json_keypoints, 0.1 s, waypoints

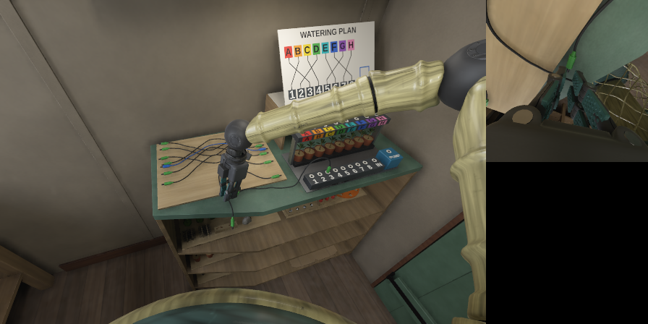R 574 155 923, -16 15 -98, -69 -72 0, 14. Base. Camera 131 15 1520, 70 14 -70, 20 -98 0
{"arm": {"points": [593.0, 136.8, 1039.7, 585.5, 167.0, 922.5, 561.8, 142.0, 922.7]}, "base": [0.0, 0.0, 0.000]}

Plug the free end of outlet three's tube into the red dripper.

{"arm": {"points": [592.1, 138.4, 1021.1, 582.5, 170.7, 904.6, 559.2, 145.4, 904.6]}}
